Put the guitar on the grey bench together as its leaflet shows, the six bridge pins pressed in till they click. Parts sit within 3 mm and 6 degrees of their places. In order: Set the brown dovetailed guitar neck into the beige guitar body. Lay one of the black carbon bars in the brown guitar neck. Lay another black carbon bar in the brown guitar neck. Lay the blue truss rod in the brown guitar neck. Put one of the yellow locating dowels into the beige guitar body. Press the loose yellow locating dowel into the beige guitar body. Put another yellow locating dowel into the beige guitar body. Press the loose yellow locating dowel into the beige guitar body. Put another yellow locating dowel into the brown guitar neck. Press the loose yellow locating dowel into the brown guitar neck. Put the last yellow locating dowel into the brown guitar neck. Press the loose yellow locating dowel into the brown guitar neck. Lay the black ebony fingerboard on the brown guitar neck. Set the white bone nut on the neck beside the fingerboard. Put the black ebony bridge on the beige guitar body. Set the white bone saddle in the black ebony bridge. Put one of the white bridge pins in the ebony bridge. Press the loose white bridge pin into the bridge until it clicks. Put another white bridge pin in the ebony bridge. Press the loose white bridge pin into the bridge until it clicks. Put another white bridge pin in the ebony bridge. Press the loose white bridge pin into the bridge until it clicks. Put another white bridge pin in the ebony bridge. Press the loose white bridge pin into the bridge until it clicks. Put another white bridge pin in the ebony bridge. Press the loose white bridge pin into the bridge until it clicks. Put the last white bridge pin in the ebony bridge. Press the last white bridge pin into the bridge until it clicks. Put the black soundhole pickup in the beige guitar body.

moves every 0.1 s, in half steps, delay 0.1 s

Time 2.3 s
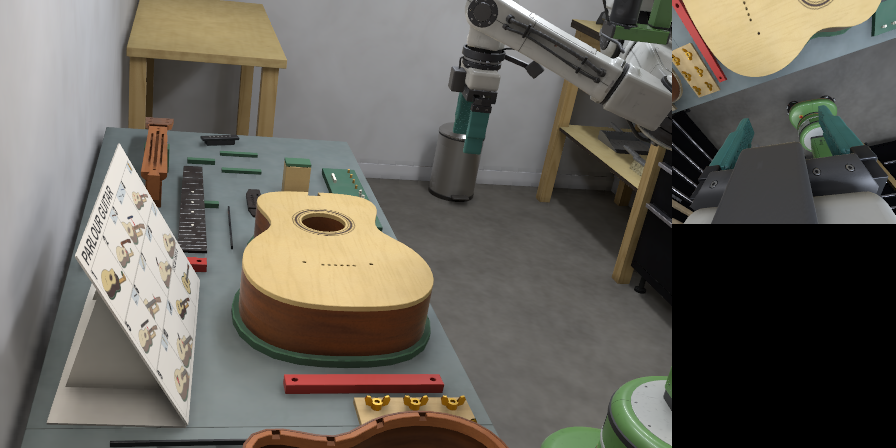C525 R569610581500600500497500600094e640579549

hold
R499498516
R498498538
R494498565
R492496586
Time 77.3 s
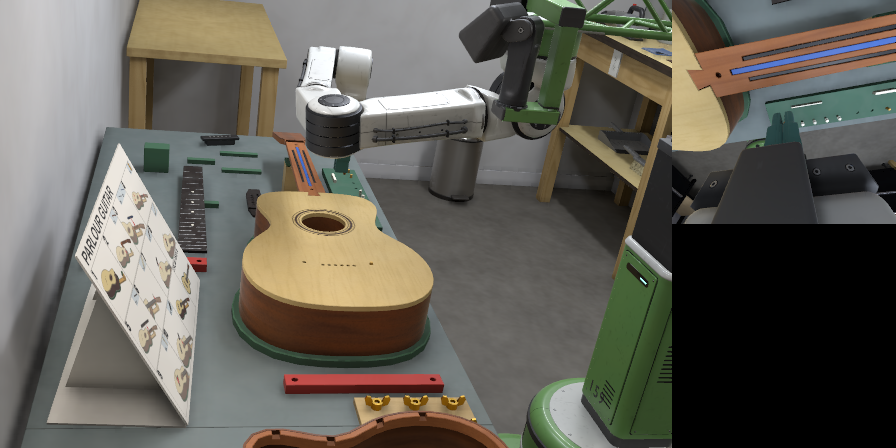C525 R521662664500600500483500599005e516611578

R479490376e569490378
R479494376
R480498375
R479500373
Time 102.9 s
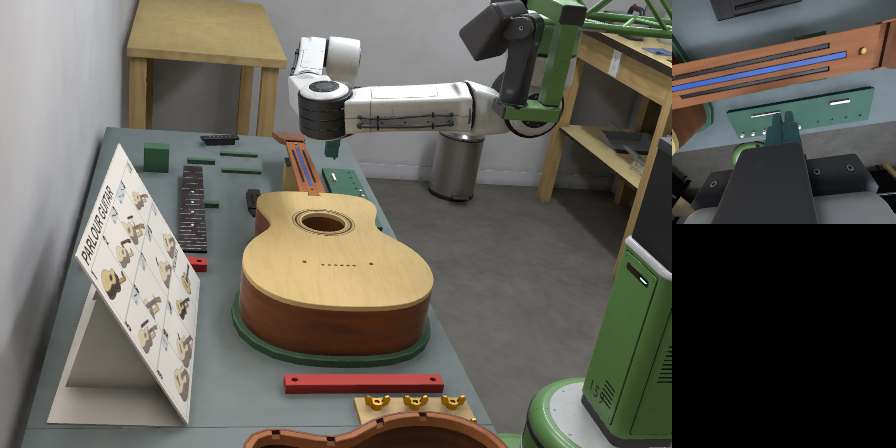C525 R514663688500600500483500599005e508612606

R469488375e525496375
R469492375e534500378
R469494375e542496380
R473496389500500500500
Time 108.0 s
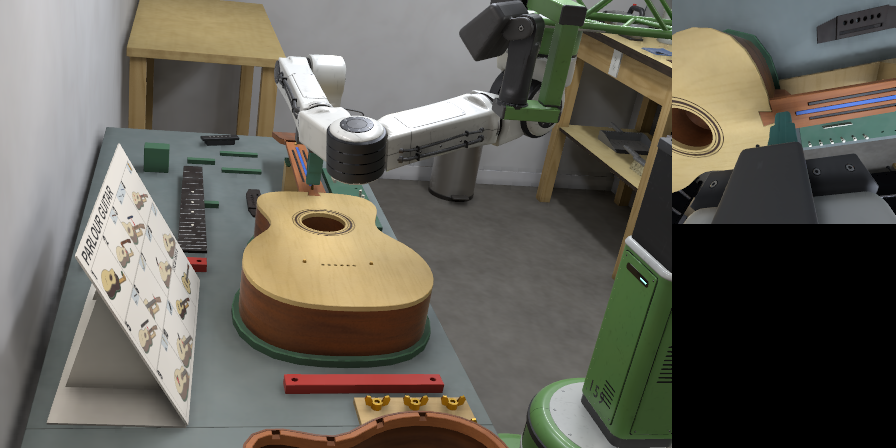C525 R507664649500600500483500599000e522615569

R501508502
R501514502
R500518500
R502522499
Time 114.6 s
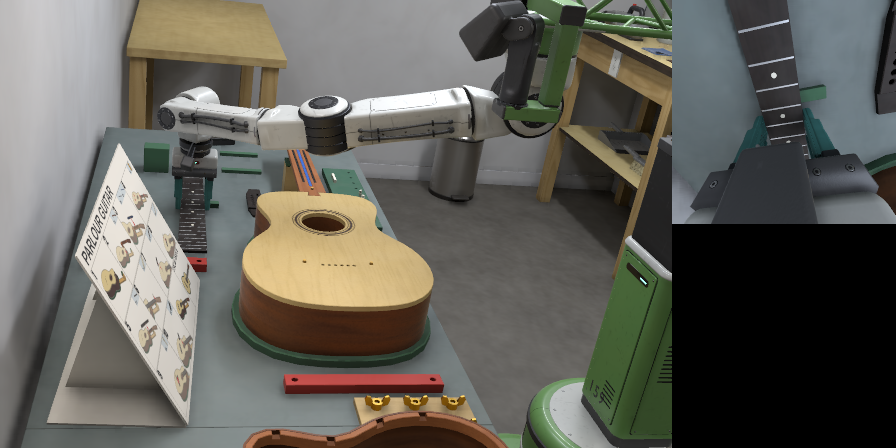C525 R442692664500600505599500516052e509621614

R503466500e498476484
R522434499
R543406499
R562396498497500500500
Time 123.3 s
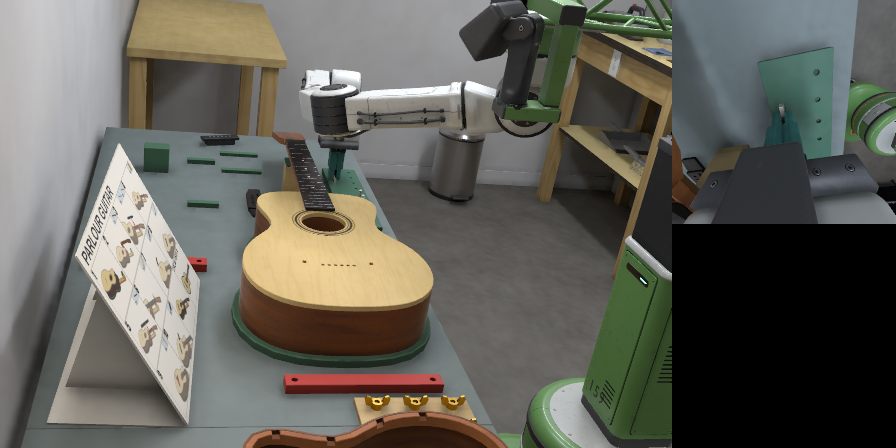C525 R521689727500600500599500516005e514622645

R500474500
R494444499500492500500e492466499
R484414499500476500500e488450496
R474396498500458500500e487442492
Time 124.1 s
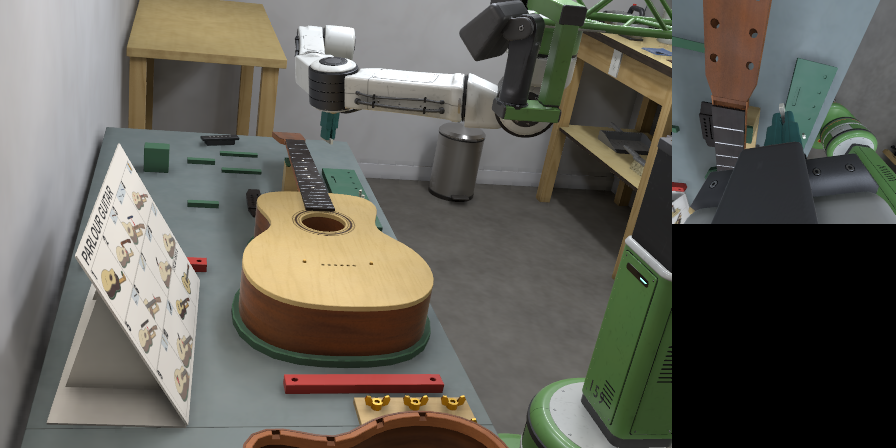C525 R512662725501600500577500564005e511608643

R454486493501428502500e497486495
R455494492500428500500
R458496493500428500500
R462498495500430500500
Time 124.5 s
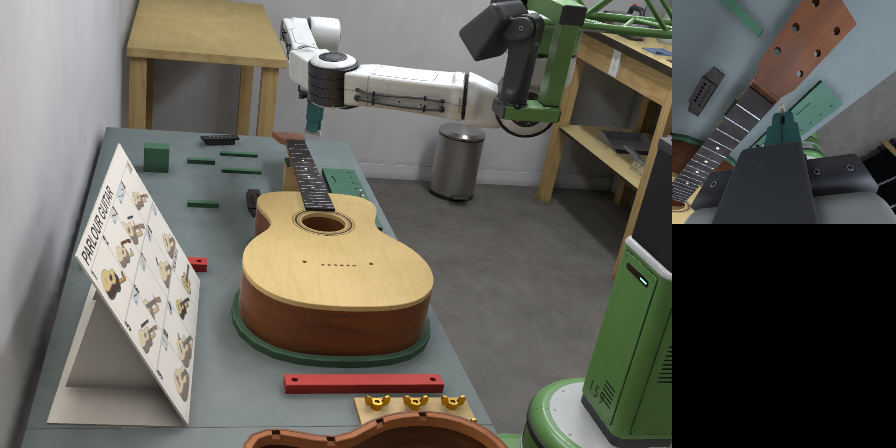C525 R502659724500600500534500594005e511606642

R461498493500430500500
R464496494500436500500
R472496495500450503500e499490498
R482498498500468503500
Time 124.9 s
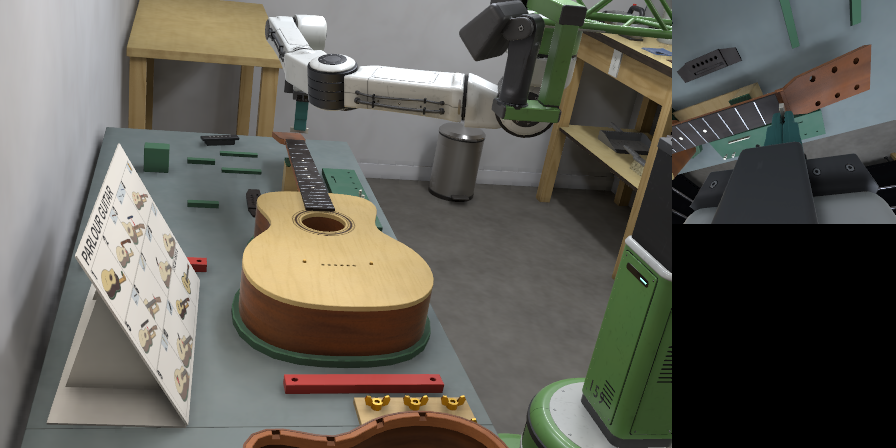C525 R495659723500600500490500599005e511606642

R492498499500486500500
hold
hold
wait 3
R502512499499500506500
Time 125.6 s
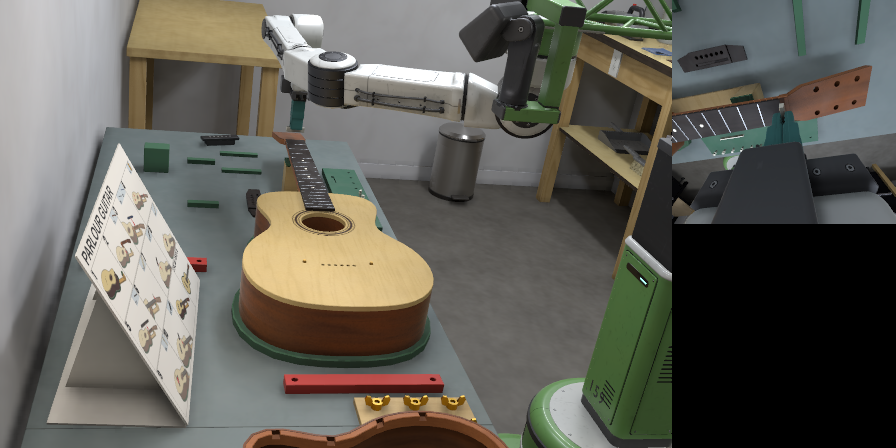C525 R494659723500600500483500599005e510606642

R502522499498500511500
R503524500498500511500
R501520502
R500514500500500503500
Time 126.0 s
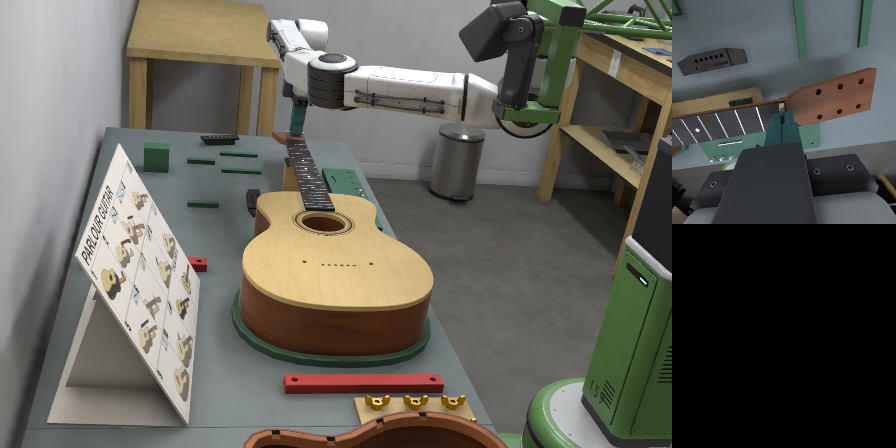C525 R494663723494600499483500599005e511607642

R500510500
R503504500
R503502500500500497500
R503502500501500492500
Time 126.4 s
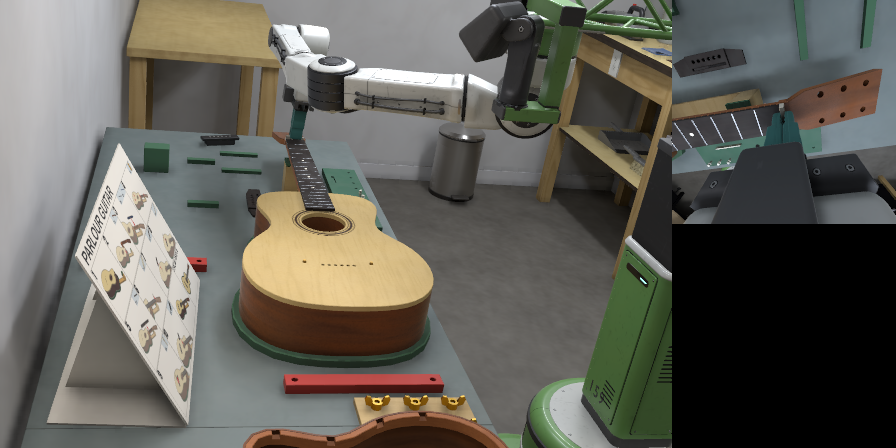C525 R494665723493600499483500599005e511608642

R502504499502500486500
hold
hold
hold
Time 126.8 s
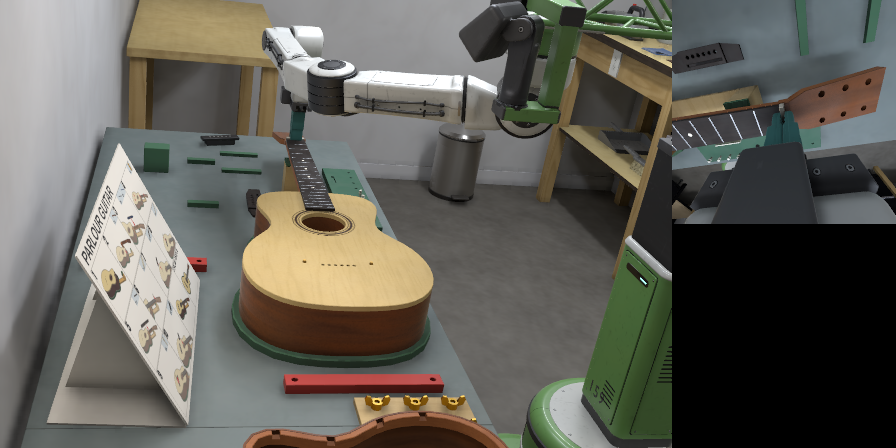C525 R495666723500600500483500599005e511610642

R500500500500500500510
R500500500500500500508
hold
hold
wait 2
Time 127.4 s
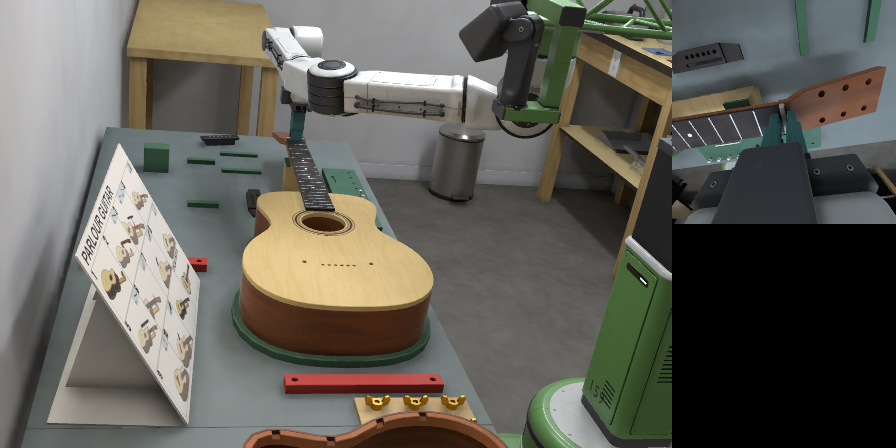C525 R494666723500600500483500599013e511610642

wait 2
R499480496500500500537
R495462489500504500500
R485466472500532500500
R477484453500562500500e489488456
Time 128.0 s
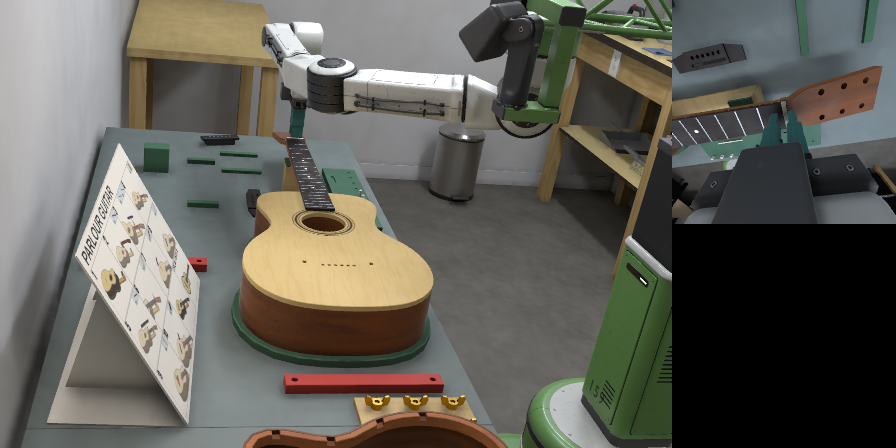C525 R494661721500600500487500599013e510607639

R470496440500576500500e488492445
R470498436500578500500e489492439
R469500431500580500500
R468500430500580500500
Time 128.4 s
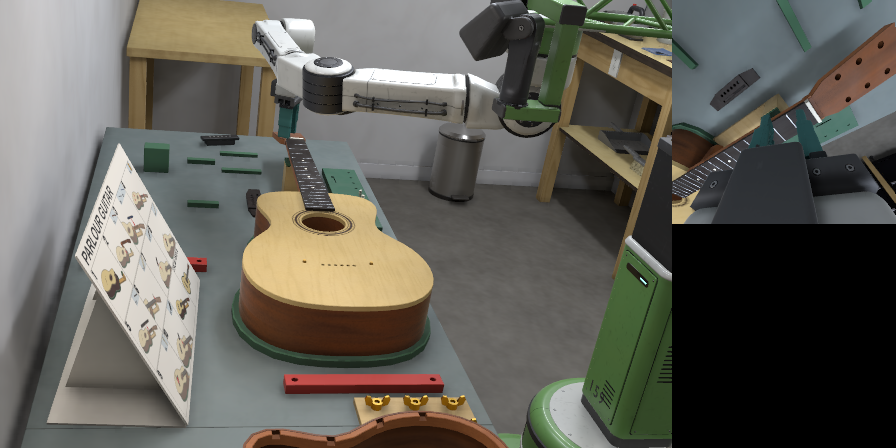C525 R488660708500600500540500592043e508606627

R467500433500580500500
R468502437500578500500e498494448
R470504440500578500500
R474514445498574501500
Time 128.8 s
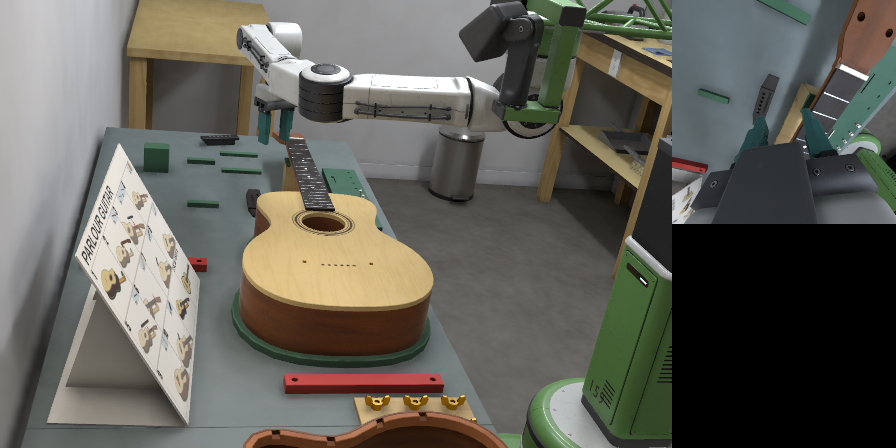C525 R481660695500600501583500555050e507606615

R478552452498560501500
R482588461500542500500
R489592474500524500500e507544483
R495570489500512500500e505530497
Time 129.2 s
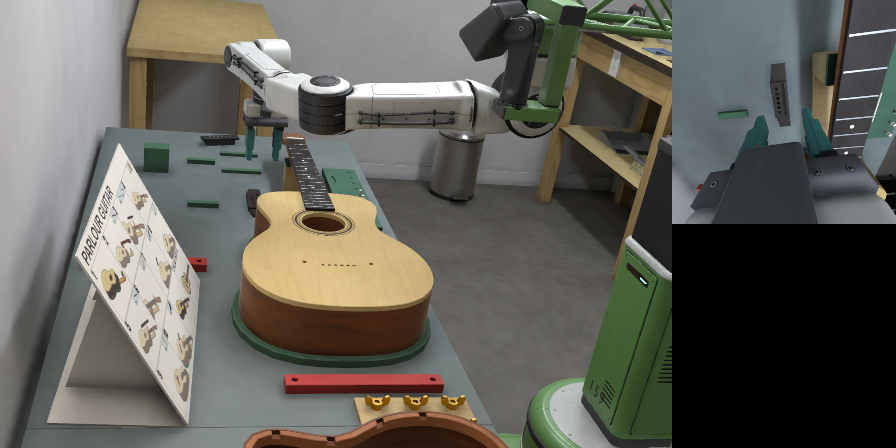C525 R476673685500600500598500520050e508613609

R499538498
R500514500
hold
hold
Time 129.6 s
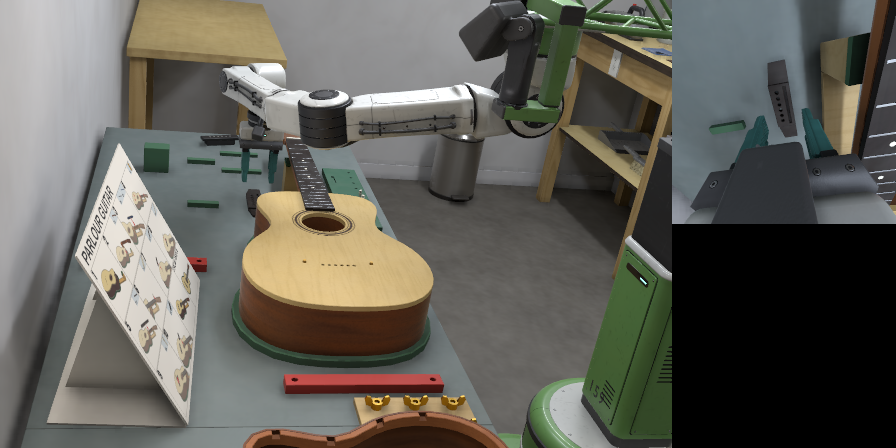C525 R476680684500600500599500516050e509616609

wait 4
R500514500
R499530498
R499544498
R496548498
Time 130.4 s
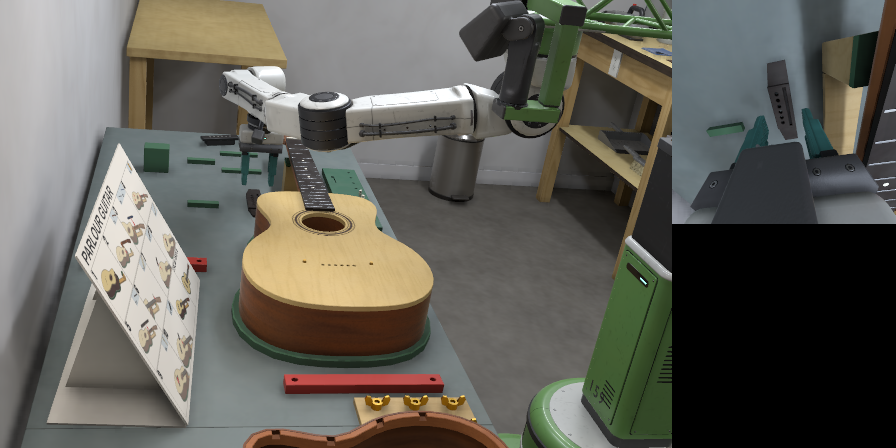C525 R476684684500600500599500516050e509619609

R499544498
R500534500
R500520500
R500512500
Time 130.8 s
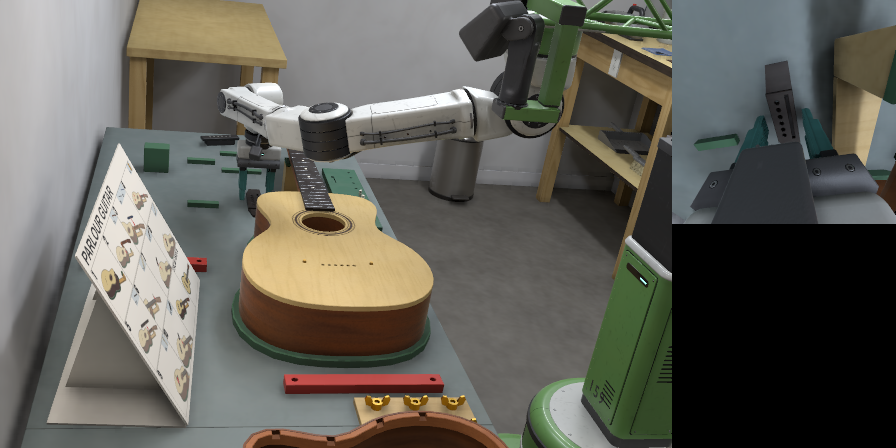C525 R475693684500600500599500516050e510623610

R500504500
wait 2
R500500500500500500460
R500500500500500500460
R500498500500500500460
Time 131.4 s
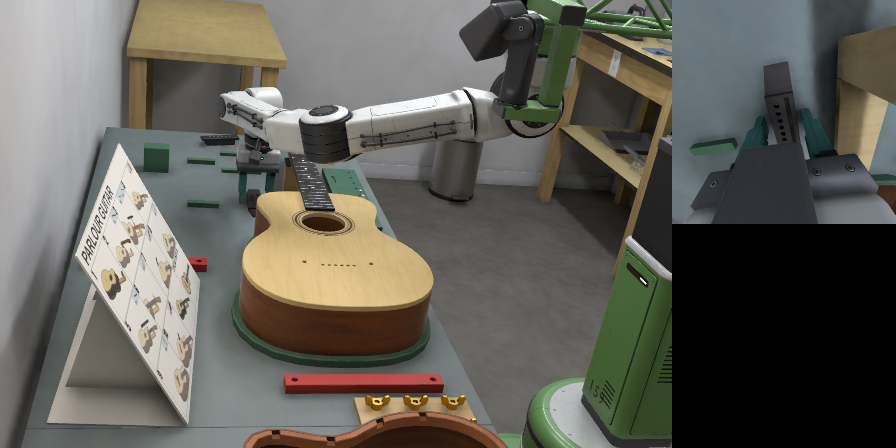C525 R475694684500600500599500517050e510624610

hold
R500498500500500500460
hold
R500498500
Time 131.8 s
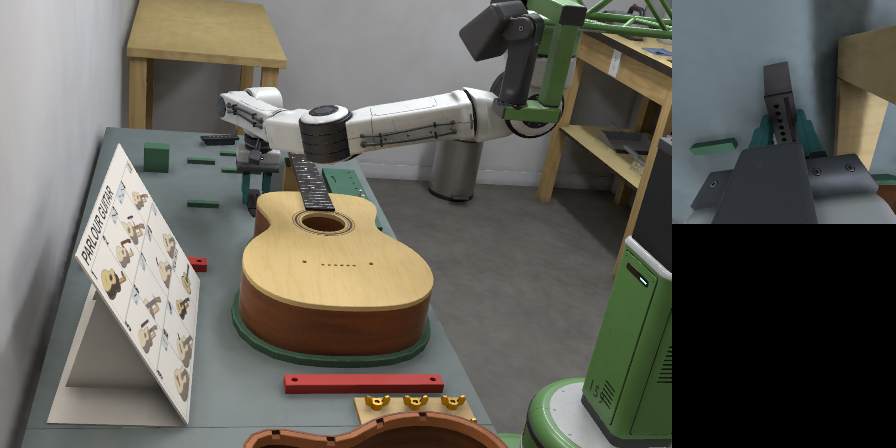C525 R475694684500600500599500516035e510623610

R502484499
R502462499e494474495
R503426493500496500500e491458487
R507398485500492500500e489446478
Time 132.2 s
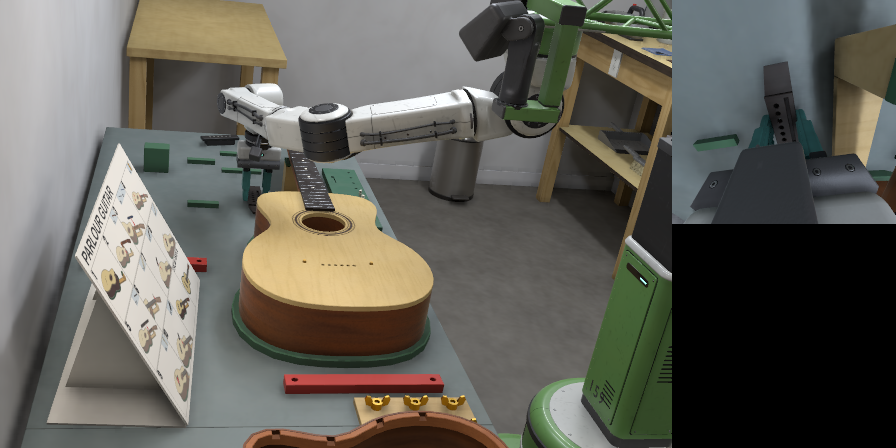C525 R475688684500600500599500517034e509619609

R513386469500488500500e494444460
R520392452499482498500e499446447
R529414430499474498500
R537438413499466498500
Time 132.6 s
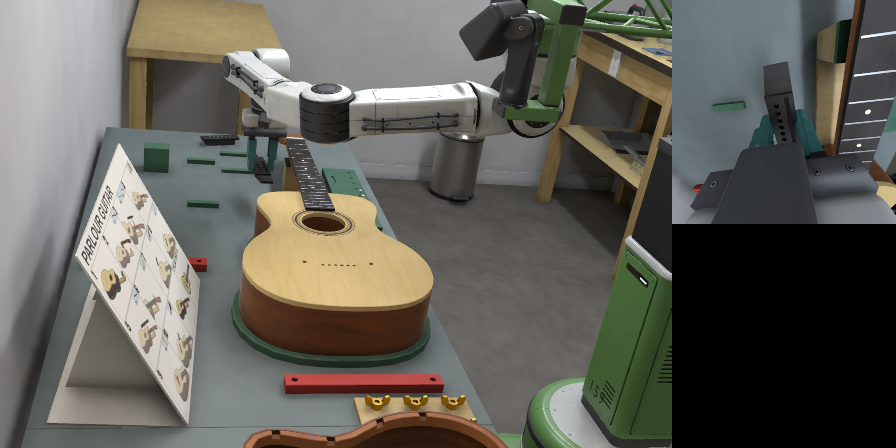C525 R478666676500600500596500527034e509608597

R542466397500456500500
R545486390500450500500e541502391
R547496386499450498500e549504389
R547498386500450497500e557504394
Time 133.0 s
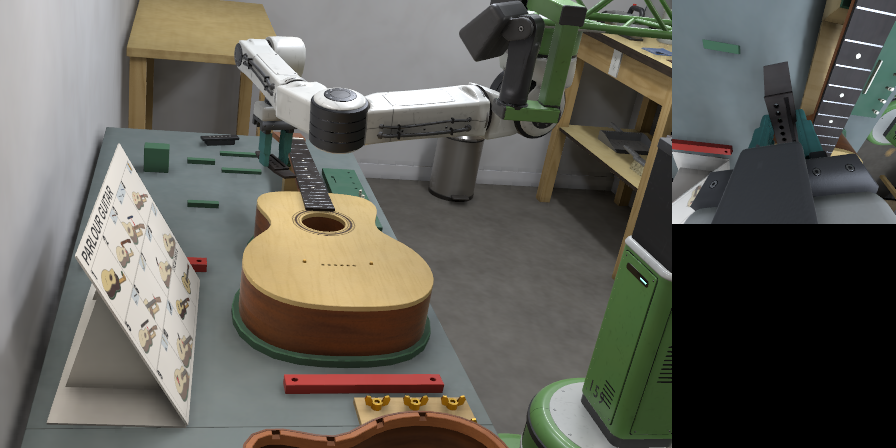C525 R487660655499600500583501556034e517608575

R547500386500450497500e566506395
R547500386499452498500
R545498387499452498500
R545498387500452500500
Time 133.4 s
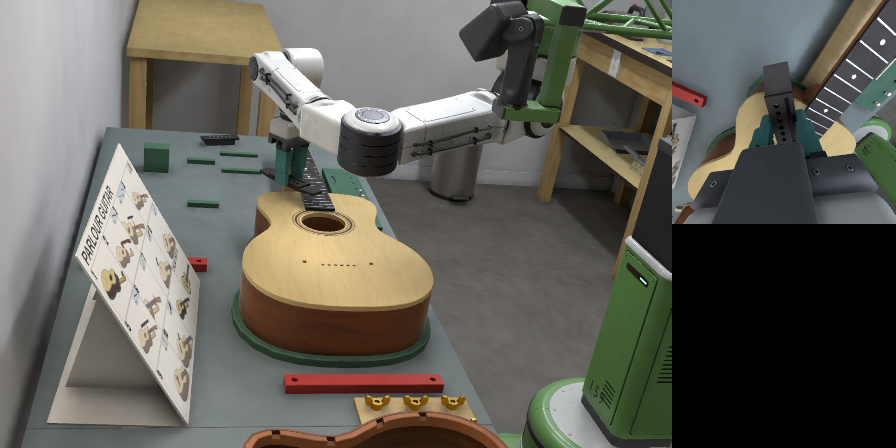C525 R497659631500600500558500581034e532609553

R547498386500452500500e598506414
R547498389499452498500e601502421
R547498389499452498500e607502430
R547498389499452498500e611508439
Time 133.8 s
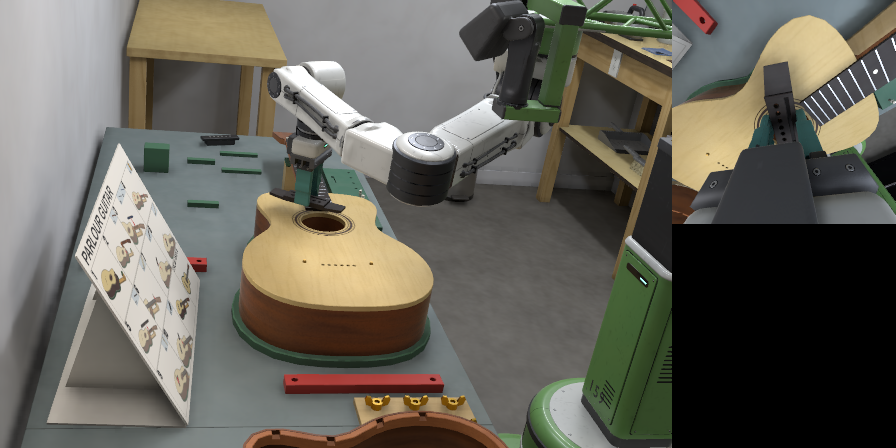C525 R506659607500600500527500596034e554611537

R545496387500452500500e617504447
R543498391500454500500e615498456
R537498410500462500500e594498470
R528498436499474498500
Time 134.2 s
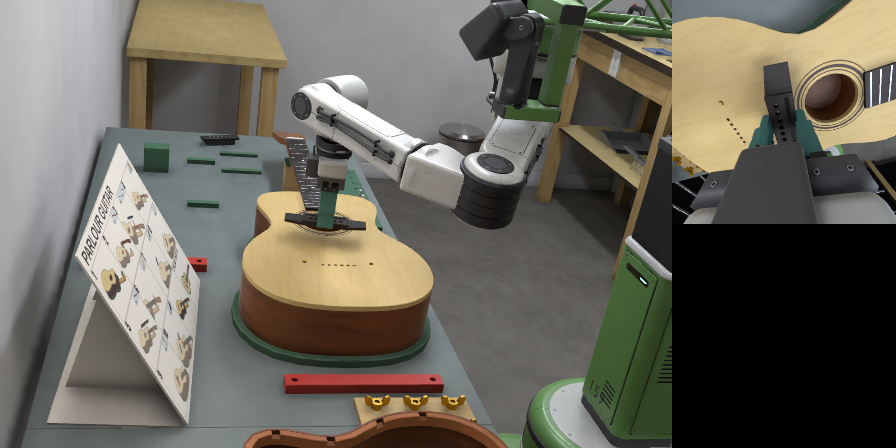C525 R516659584499600500493500600034e577611527

R514498468499486498500
R505498489
hold
hold
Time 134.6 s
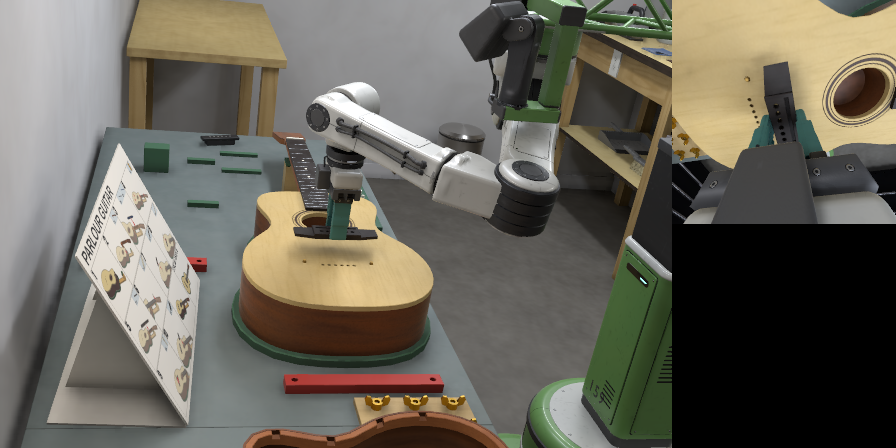C525 R518658578500600500484500599034e581611526

R500500500
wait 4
R503504483
R506508464
R510514451
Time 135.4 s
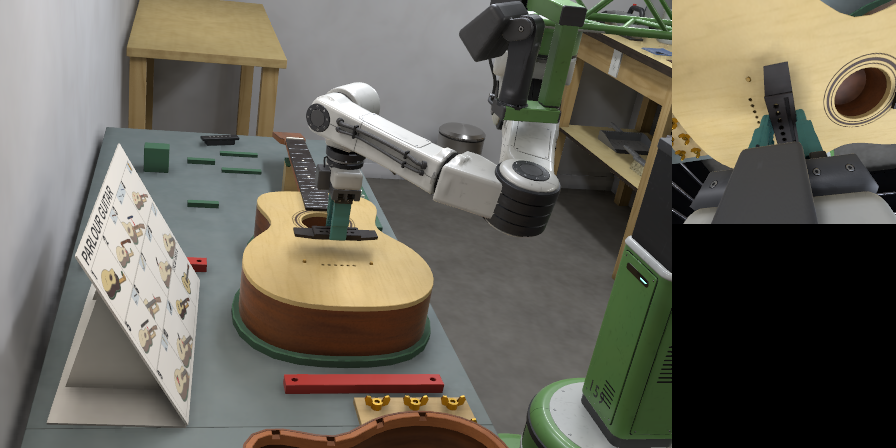C525 R519659576500600500484500599034e584612526

R511518453
R507520465
R503520480
R500516493
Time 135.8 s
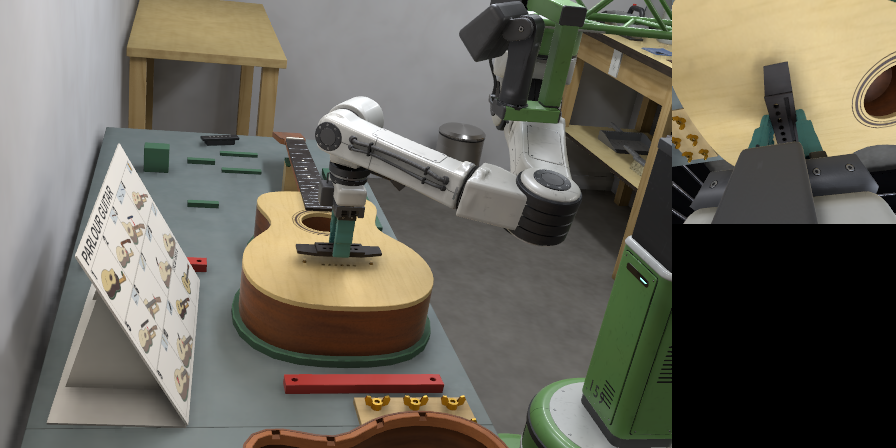C525 R520663567500600500484500599034e591614525

R500514497
R500512500
R500510500
R500508500
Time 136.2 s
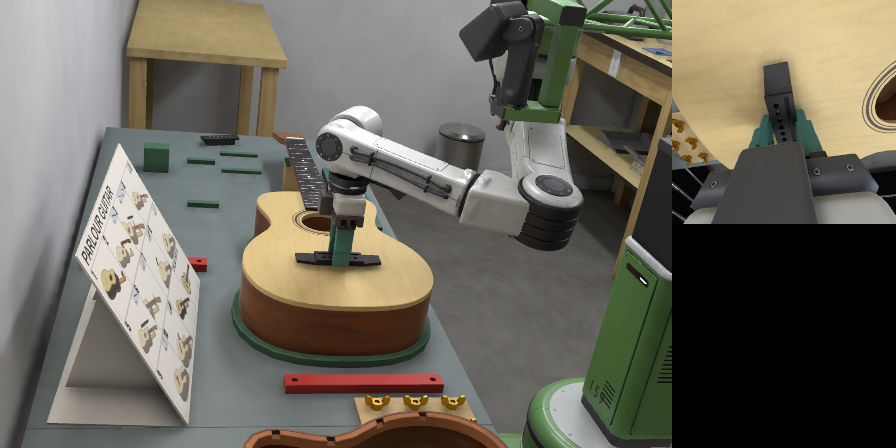C525 R520666567500600500484500599034e591616525

R500506500
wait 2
R500502500
R500500500499500498512
hold
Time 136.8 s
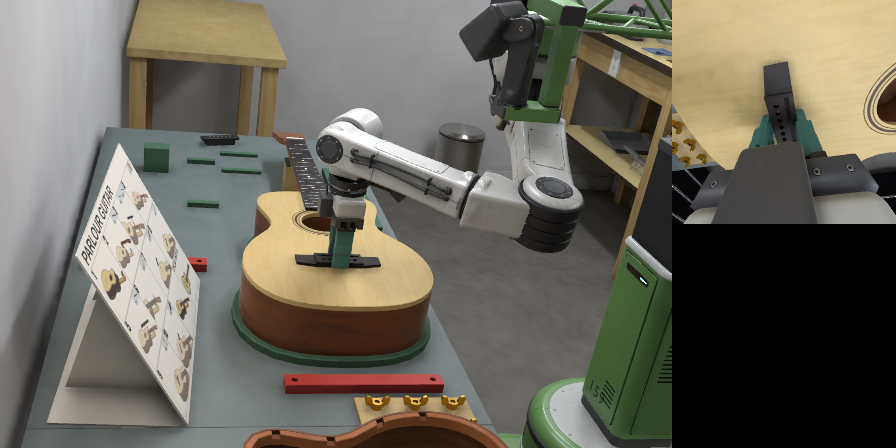C525 R520666567500600500484500599034e591616525

hold
hold
hold
hold
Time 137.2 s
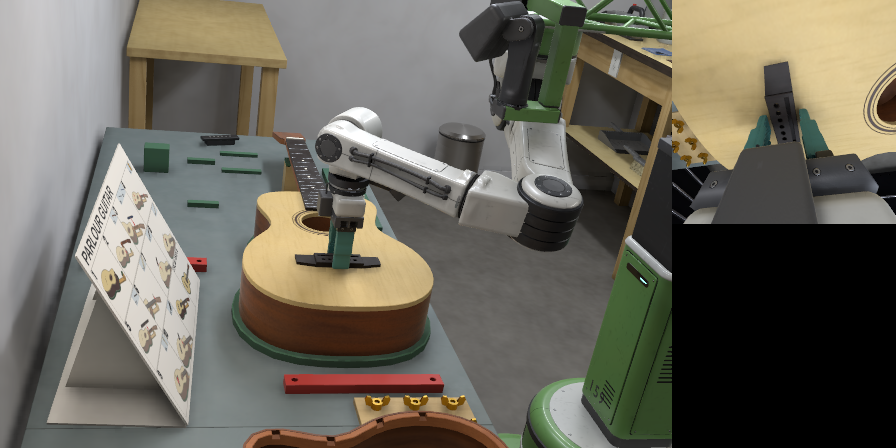C525 R520666567500600500484501599046e591616525

hold
hold
R500480500
R500464507501502502469e493474497
R500462549501518502500
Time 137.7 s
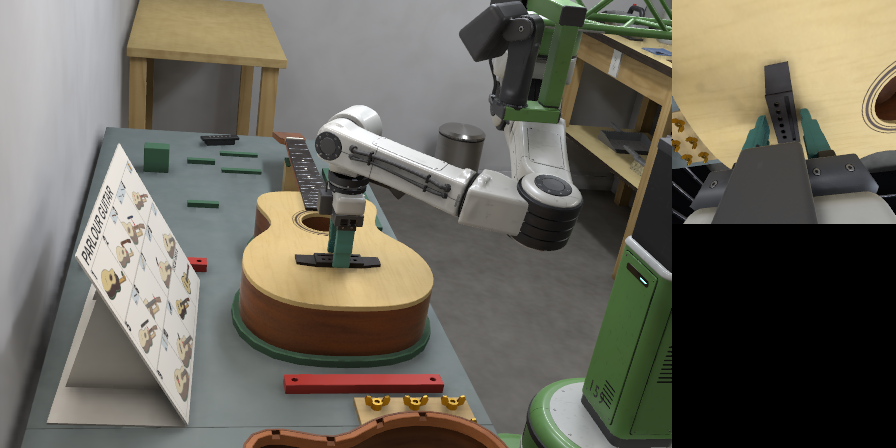C525 R520663567500600500484500599046e590614525

R500472593500536500500
R499486620500546500500
R501496626500548500500e401494523
R503500630502550499500
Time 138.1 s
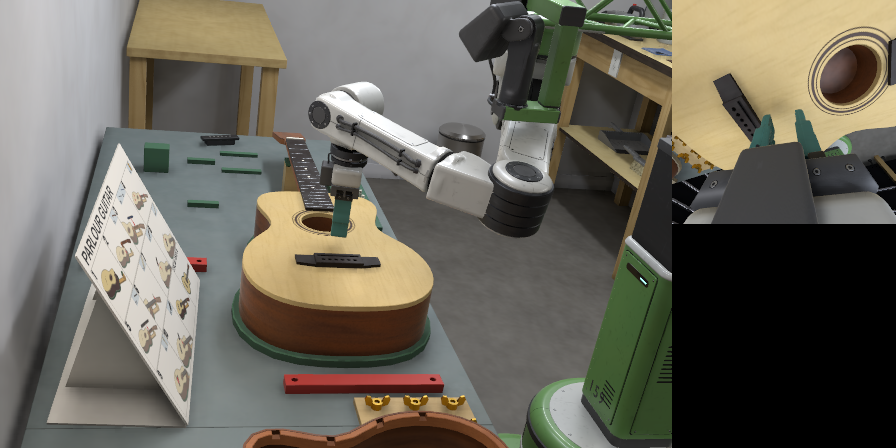C525 R520659589500600500514500599023e574612528

R504500631502550499500
R504502631500550500500
R506500630500550500500
R506500630500550500500e378498584
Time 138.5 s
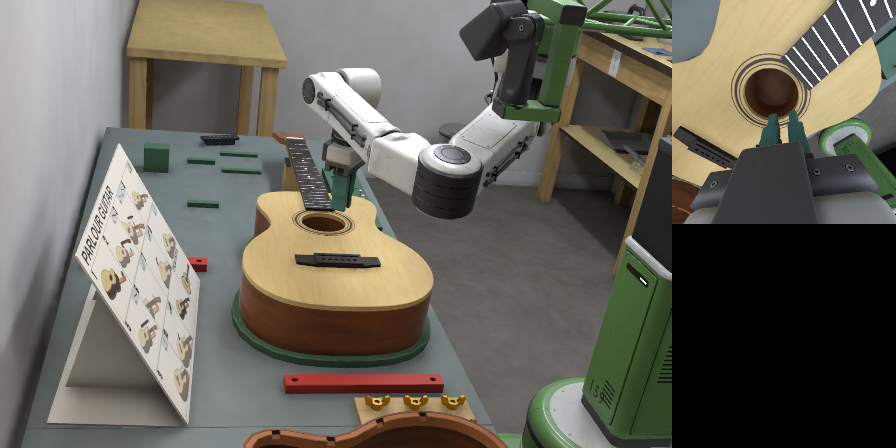C525 R521659617500600499549501587015e548612540

R509500631502550499500e383492597
R509502631502550499500
R510502630500550500500
R510500630501550502500
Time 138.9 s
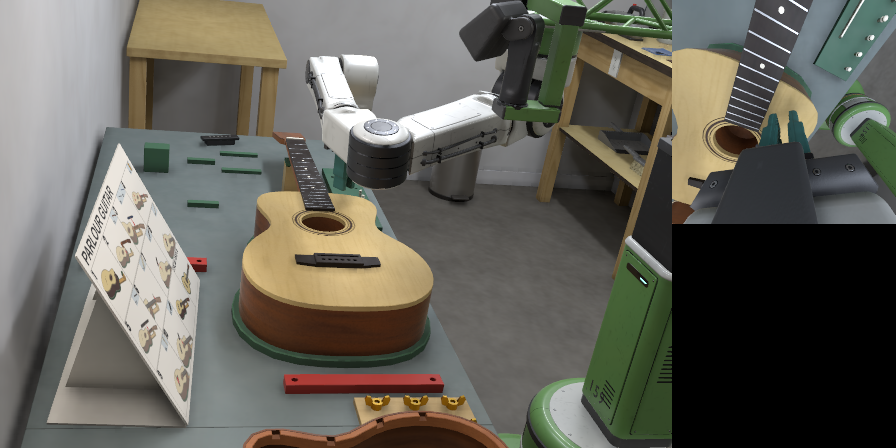C525 R523660644500600499577500564015e525611563

R512502628503550500500e427498629
R514514627503548500500e440498627
R515530622500546500500
R513562601500540500500
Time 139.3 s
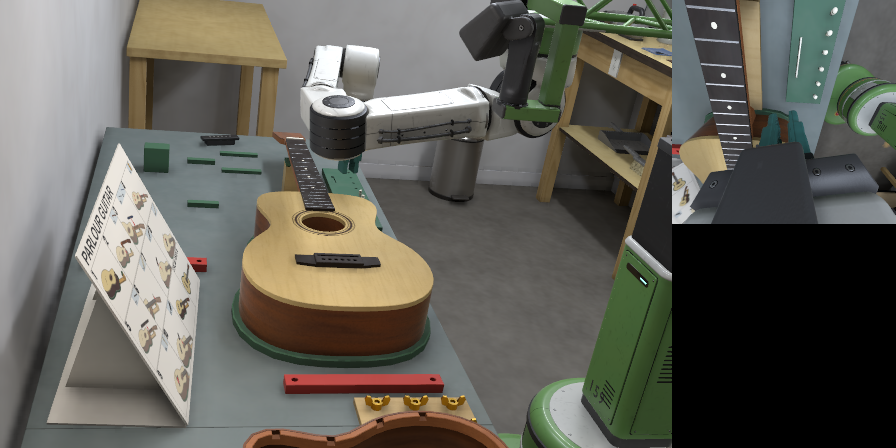C525 R526663671500600499594500533015e511611590

R510588576503530500500
R506588550503520500500
R504568529501512502500e502532528
R501538512
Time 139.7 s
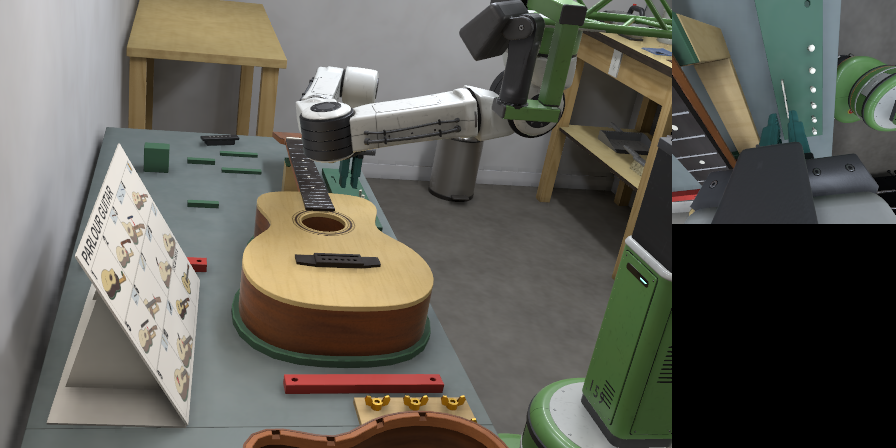C525 R527680683500600500599500517015e510620602

hold
hold
hold
R500512500
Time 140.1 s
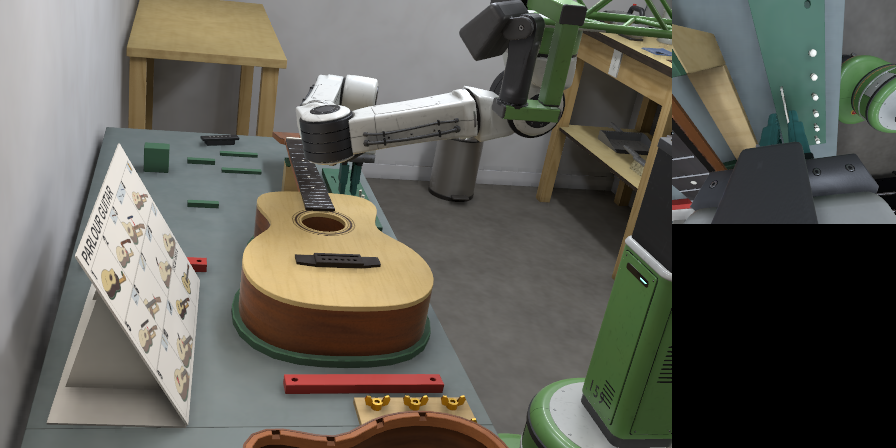C525 R528681683500600500599500516015e511621603

R503526500
R503536500499502498500
R503536500
R500528500
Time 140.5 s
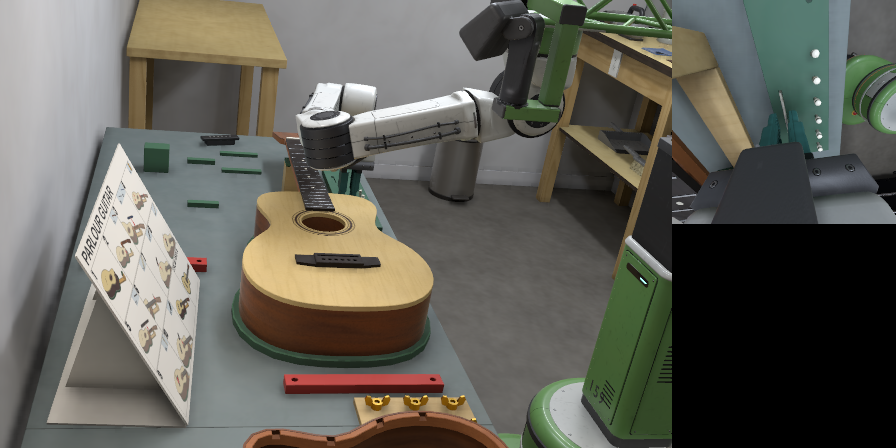C525 R528688684500600499599500516015e512625603

R500514500
R500506500
hold
hold
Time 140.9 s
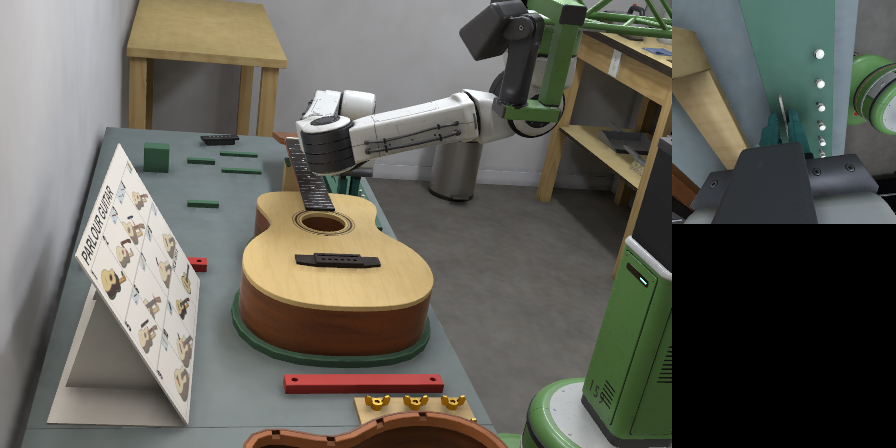C525 R528690684500600500599500516015e512626603

hold
R500498500501500502485
hold
hold
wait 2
